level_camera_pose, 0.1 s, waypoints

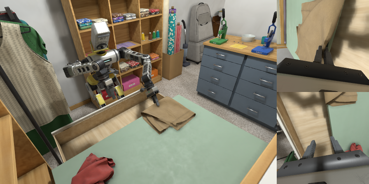R -206 561 779, 23 96 -15, 59 -26 -77, 50. L 86 722 865, 32 70 -65, -43 71 56, 8. Base. Camera 1523, -4 57 82, 100 7 0
R448640445523596485559474423050 L522680466532570435457571556008 B500500500

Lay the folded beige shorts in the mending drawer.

R448640445522596485559475423049 L522681466532570436457571556005
